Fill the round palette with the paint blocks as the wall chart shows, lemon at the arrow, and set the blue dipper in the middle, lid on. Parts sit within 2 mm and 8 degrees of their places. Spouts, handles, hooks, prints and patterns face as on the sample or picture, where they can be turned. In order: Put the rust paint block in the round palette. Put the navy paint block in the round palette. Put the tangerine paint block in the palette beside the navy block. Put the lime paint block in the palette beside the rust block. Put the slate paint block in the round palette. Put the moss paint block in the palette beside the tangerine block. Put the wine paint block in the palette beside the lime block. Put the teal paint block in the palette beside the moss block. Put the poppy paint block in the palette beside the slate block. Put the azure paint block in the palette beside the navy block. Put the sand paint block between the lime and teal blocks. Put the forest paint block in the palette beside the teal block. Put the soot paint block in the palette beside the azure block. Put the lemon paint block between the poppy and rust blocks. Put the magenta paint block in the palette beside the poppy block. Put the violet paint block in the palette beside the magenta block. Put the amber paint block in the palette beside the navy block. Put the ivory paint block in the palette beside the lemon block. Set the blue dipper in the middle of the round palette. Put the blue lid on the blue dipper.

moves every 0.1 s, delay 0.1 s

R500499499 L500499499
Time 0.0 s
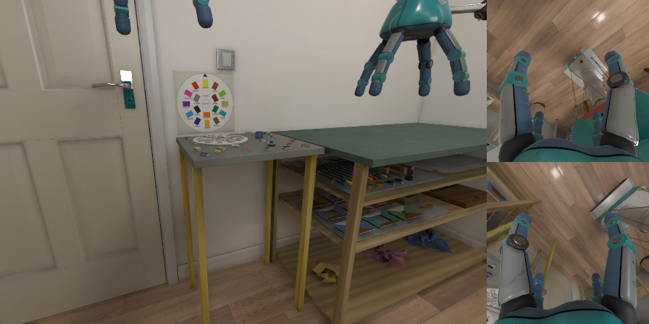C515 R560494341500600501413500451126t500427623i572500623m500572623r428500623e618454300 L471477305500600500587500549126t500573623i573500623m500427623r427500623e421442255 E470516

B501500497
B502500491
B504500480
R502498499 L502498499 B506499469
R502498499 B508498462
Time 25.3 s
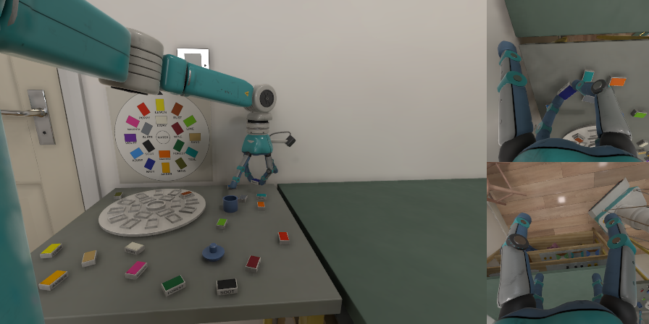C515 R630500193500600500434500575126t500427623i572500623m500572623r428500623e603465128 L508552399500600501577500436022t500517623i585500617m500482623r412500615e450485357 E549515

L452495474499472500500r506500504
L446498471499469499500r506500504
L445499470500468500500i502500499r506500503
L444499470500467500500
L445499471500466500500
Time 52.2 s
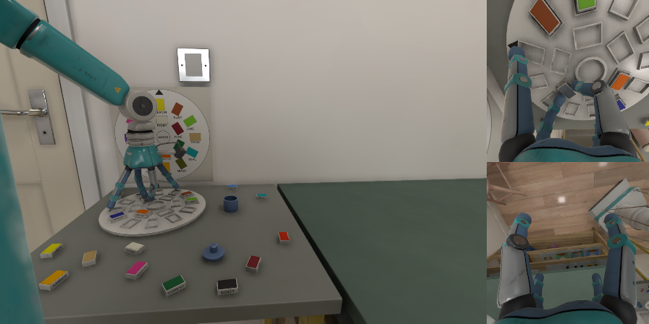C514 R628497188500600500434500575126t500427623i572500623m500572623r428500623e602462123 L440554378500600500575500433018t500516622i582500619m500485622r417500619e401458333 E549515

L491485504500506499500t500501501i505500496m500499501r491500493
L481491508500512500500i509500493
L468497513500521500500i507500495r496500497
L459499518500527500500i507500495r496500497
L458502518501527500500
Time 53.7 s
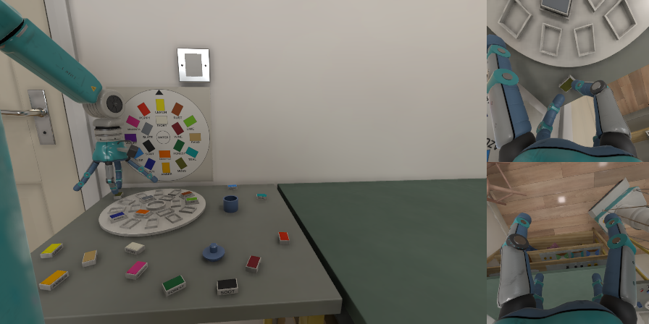C514 R628497188500600500434500575126t500427623i572500623m500572623r428500623e602462123 L416554389500600500527500404020t500517623i596500609m500483623r409500613e399459332 E549515

Lr497500497
Lt500508500m500492500r497500497
L500499500500499500500t500509500m500491500r497500497
Lr498500498
L501499501500499500500
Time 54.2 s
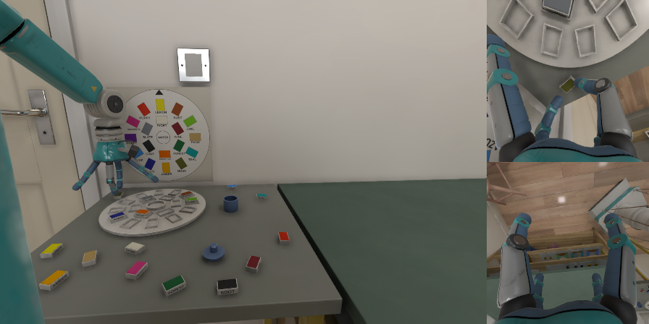C514 R628497188500600500434500575126t500427623i572500623m500572623r428500623e602462123 L416554389500600500528500404035t500524623i596500609m500476623r407500612e399459332 E549515

hold
L500499500r496500496
L499501500
L499504499
L500507499
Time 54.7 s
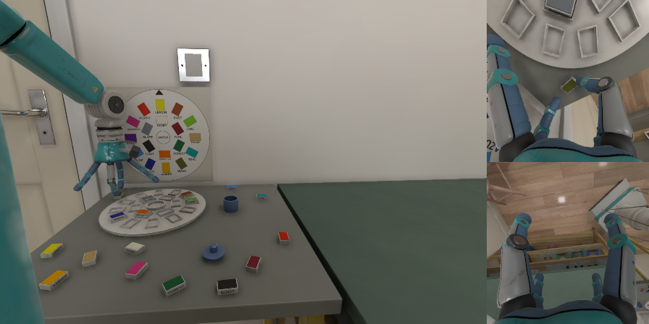C514 R628497188500600500434500575126t500427623i572500623m500572623r428500623e602462123 L416555389500600500529500404038t500526623i596500609m500475623r408500612e400459332 E549515

L500509500
L499508500
L499505500
hold
hold
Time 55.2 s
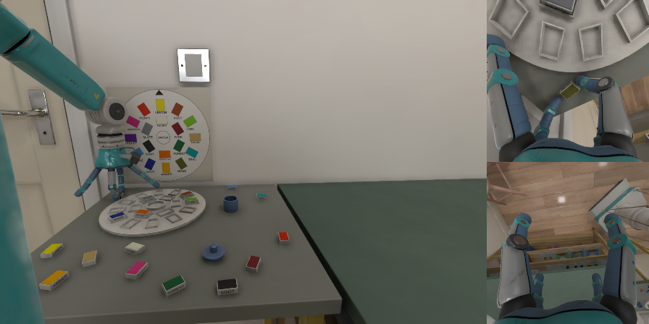C514 R628497188500600500434500575126t500427623i572500623m500572623r428500623e602462123 L416558390500600500529500404038t500526623i596500609m500475623r408500612e400461333 E549515

hold
L500500499t500495500m500505500
hold
L500499500t500494500
Lt500494500m500505500
Lt500495500m500505500
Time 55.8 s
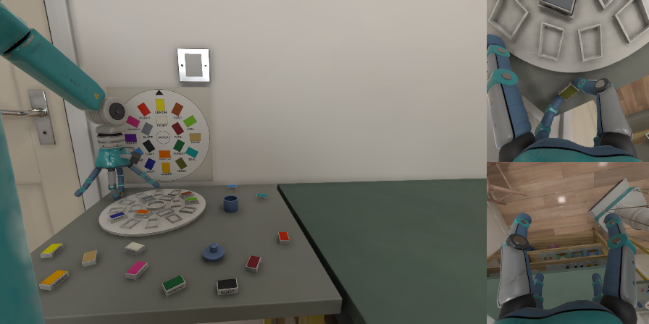C514 R628497188500600500434500575126t500427623i572500623m500572623r428500623e602462123 L416558389500600500529500404027t500520623i596500609m500480623r408500612e400461333 E549515

Lt500495500m500505500
L499497500t500497499m500503499
L500494500t500494497i497500502m500508496r497500498
L500487499t500491495i495500504m500513493r501500500
L501481498i495500504m500514493r504500503
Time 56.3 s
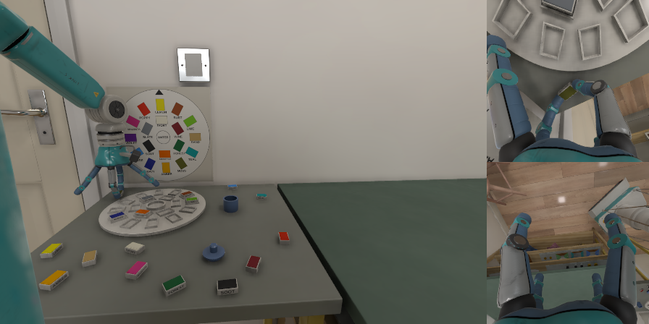C514 R628497188500600500434500575126t500427623i572500623m500572623r428500623e602462123 L417554389500600500529500404022t500517623i593500611m500482623r408500612e400460332 E549515

L506480493t500490495i495500504m500514493r505500504
L513483486i495500504m500514494r505500504
L523489476i495500504r506500504
L533495466i494500504
L539499458500501499500i494500504r504500503
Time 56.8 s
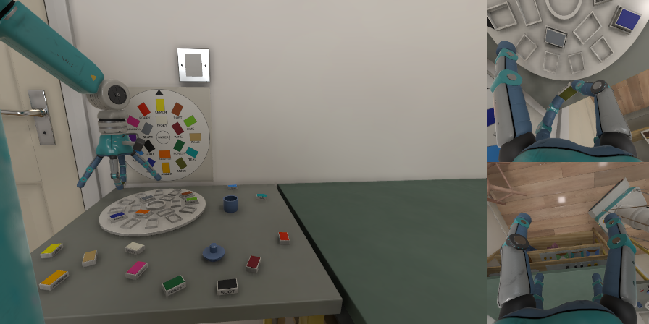C514 R628497188500600500434500575126t500427623i572500623m500572623r428500623e602462123 L429549377500600500528500404022t500517623i586500617m500482623r415500617e398452328 E549515

L542499456i494500504r505500503
L543499455i494500503
L542500456r501500500
L536503462499501500500t500491496r501500500
L529505470i497500502r502500501
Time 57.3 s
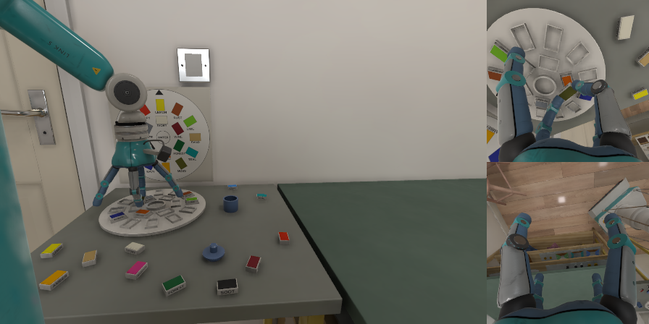C514 R628497188500600500434500575126t500427623i572500623m500572623r428500623e602462123 L449549356501600500527500404022t500517623i579500620m500482623r419500619e398451328 E549515

L518506481i496500502r504500502
L508506491
L502504497i499500500
L500502499i499500500r502500501
hold
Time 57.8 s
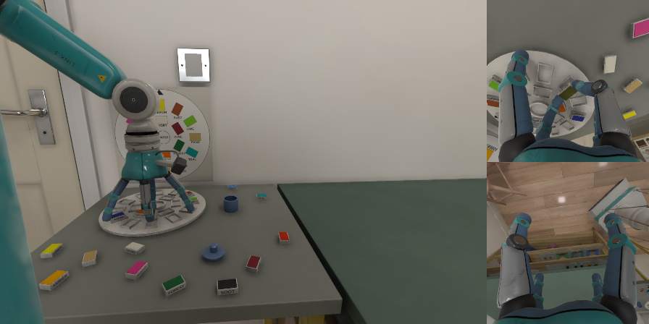C514 R628497188500600500434500575126t500427623i572500623m500572623r428500623e602462123 L454552351501600500527499404022t500517623i575500622m500482623r423500621e399454330 E549515

hold
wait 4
L500500500
L500502500
L500504499
L499505499
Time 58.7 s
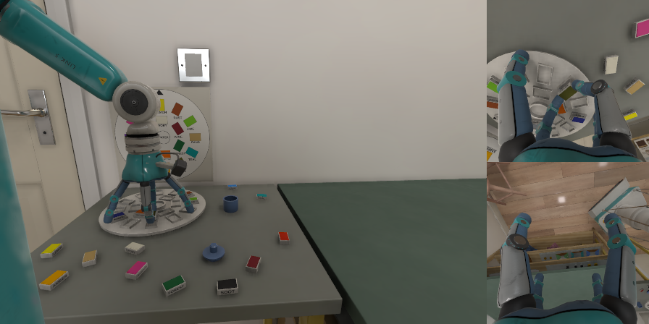C514 R628497188500600500434500575126t500427623i572500623m500572623r428500623e602462123 L454553351501600500527499404022t500517623i575500622m500482623r424500622e400455331 E549515

L499504499
L500502500501501500500
L500501500
L500500500500500500500
hold
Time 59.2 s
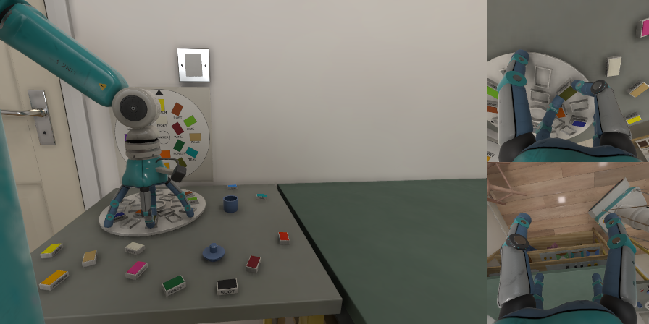C514 R628497188500600500434500575126t500427623i572500623m500572623r428500623e602462123 L454555351501600500526500403022t500517623i575500622m500482623r424500622e400456331 E549515

hold
L500499500t500495498m500507497
L500498500t500499500m500501500
L500499500t500502500m500499500
Lt500503500m500497500
Lt500504499m500496499
Lt500509500i506500497m500492500r494500497
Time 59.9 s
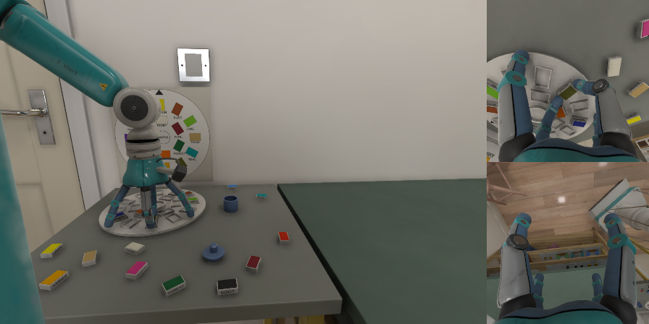C514 R628497188500600500434500575126t500427623i572500623m500572623r428500623e602462123 L454555351501600500526500403028t500520623i575500622m500479623r424500622e400457331 E549515

L499497499t500512500i513500493m500489500r488500493
L499493499i514500492
L500486500i513500491r489500493
L502483499500501500500i510500493r490500493
L509486494500503500500i507500495r492500494
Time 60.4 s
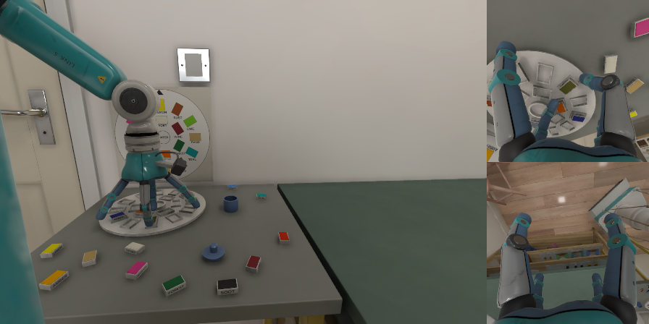C514 R628497188500600500434500575126t500427623i572500623m500572623r428500623e602462123 L454550350501600500526500403050t500532623i591500612m500468623r409500613e399454330 E549515

L518491489500506500500i505500496r495500496
L532496482500511500500
L544499475500515500500
L552499471500517500500i503500498r499500499
L555499469500518500500
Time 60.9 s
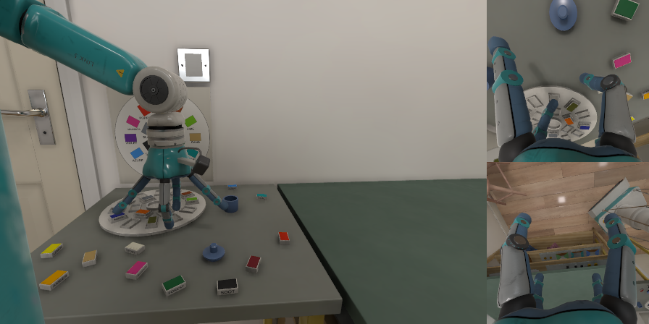C514 R628497188500600500434500575126t500427623i572500623m500572623r428500623e602462123 L476548338501600500500500400051t500532623i595500610m500468623r405500610e406467339 E549515

L555499468500519500500i503500498e545544528
L554500469500518500500i501500499
L548503473500516500500r498500498
L538506478500513500500
L523508485500508499500i501500499
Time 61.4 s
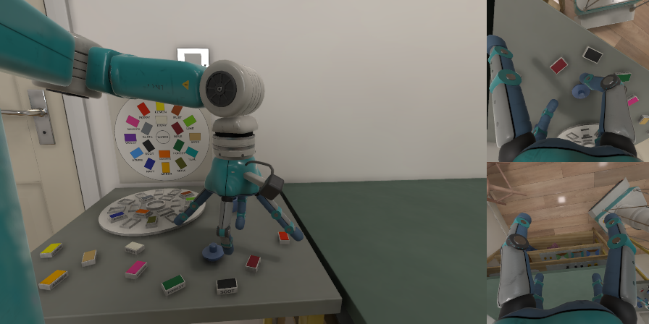C515 R630500193500600500434500575126t500427623i572500623m500572623r428500623e603465128 L503554329500600500471500404051t500532623i595500610m500468623r405500610e434491355 E549515

L511509492500504499500
L503507497
L500504499
hold
L500499500
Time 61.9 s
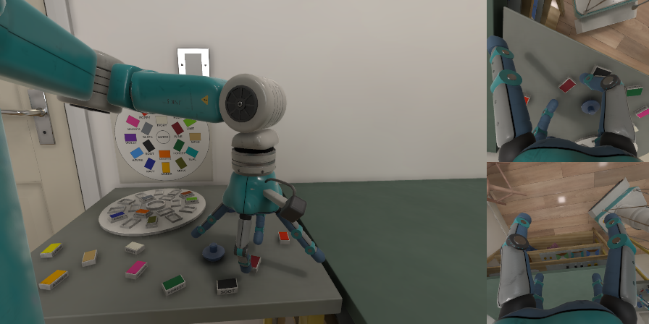C514 R628497188500600500434500575126t500427623i572500623m500572623r428500623e602462123 L503553323501600500469500405051t500532623i595500610m500468623r405500610e436491350 E549515

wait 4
L499501500t500495500m500505500
L500503500
L500506499t500495500m500505500
L500509499t500495500m500505500
L500508499t500495500m500505500
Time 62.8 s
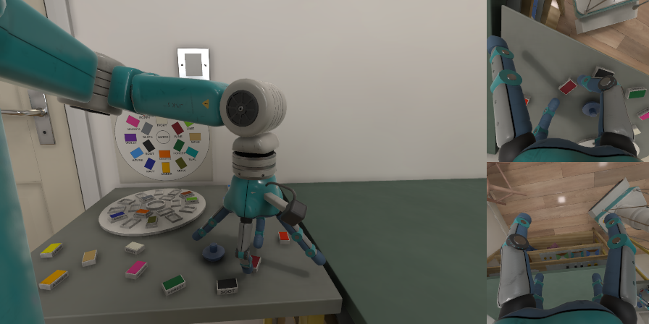C514 R628497188500600500434500575126t500427623i572500623m500572623r428500623e602462123 L504555323501600500469500405041t500527623i595500610m500473623r405500610e436493350 E549515

L500504500t500495500m500505500
L500501500t500495500m500505500
Lt500495500m500505500
Lt500495500m500505500
L499499500t500495500m500505500
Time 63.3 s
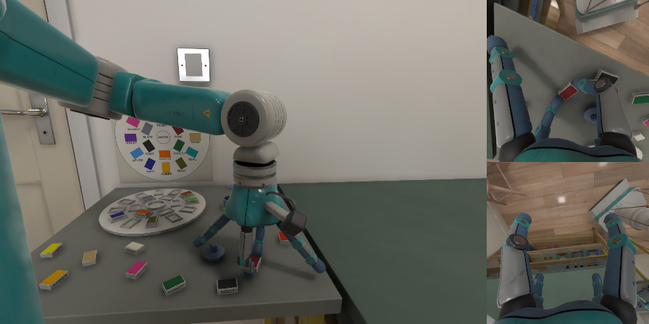C514 R628497188500600500434500575126t500427623i572500623m500572623r428500623e602462123 L504557323501600500469500405028t500520623i595500610m500479623r405500610e436493350 E549515

L499497500t500495500m500505500
L499494500t500498499i501500499m500504499r499500499
L500487500t500495497i499500500m500509496r501500500
L499480501t500492495i497500503m500514493r503500503
L493480506500498500500t500491495i495500504m500514493r505500504
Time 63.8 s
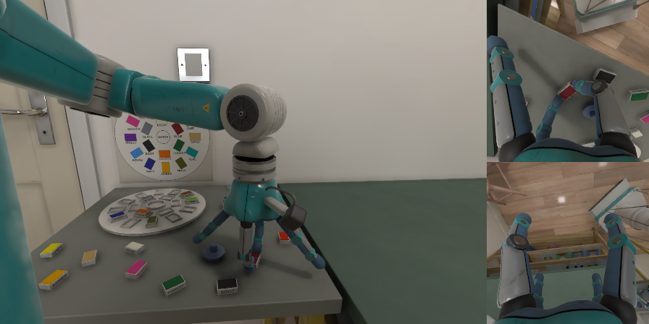C514 R628497188500600500434500575126t500427623i572500623m500572623r428500623e602462123 L504553323501600500470500405023t500518623i593500612m500482623r408500612e436491350 E549515

L487483514500495500500t500490495i495500504m500514493r505500504
L477489525499491500500t500490496i495500504r505500504
L468495536499488500500i495500504r505500503
L461499543500486500500
L459499545500485500500
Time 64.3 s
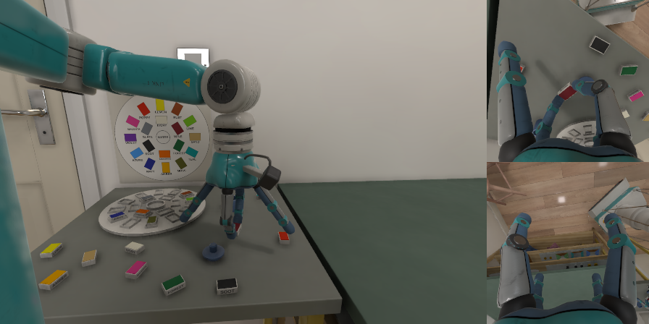C514 R628497188500600500434500575126t500427623i572500623m500572623r428500623e602462123 L492548336501600499484499401022t500517623i587500616m500482623r414500617e419479346 E549515

L458499547500484501500r504500503
L459499547501485501500r506500503
L459499546501485500500
L460500545500485500500r501500500
L465502539500487500500r502500501
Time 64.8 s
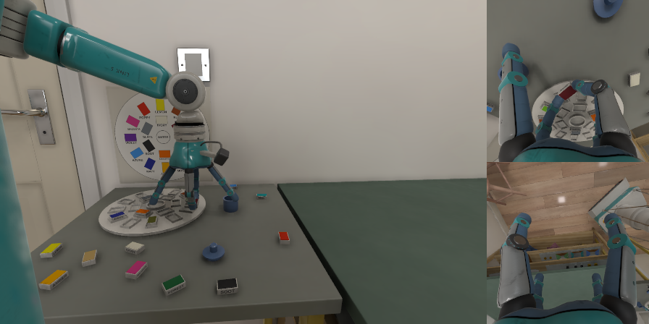C514 R628497188500600500434500575126t500427623i572500623m500572623r428500623e602462123 L470548362501600500513500401022t500517623i585500617m500482623r421500620e406466338 E549515

L472504531501490500500r504500502
L482506519501494500500
L491506509500497500500
L497504503
L499502500
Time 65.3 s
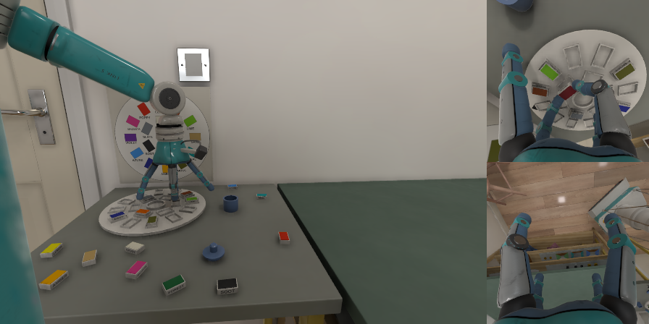C514 R628497188500600500434500575126t500427623i572500623m500572623r428500623e602462123 L459552374501600500527500404022t500517623i585500617m500482623r424500622e404466337 E549515

L500500499
hold
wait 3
L500499500
L500500500
L500502500
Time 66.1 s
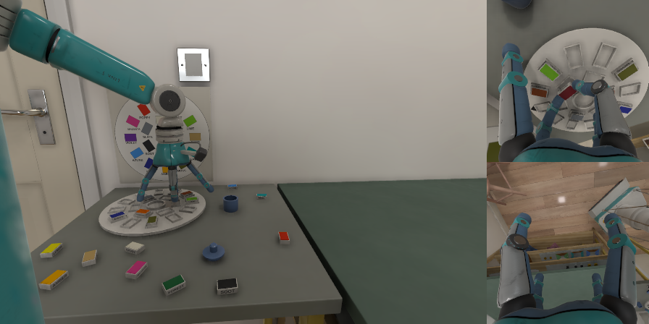C514 R628497188500600500434500575126t500427623i572500623m500572623r428500623e602462123 L459552374501600500526500404022t500517623i585500617m500482623r425500622e404466338 E549515

L499504500
L499505500500499500500
L500504500
L500502500
hold
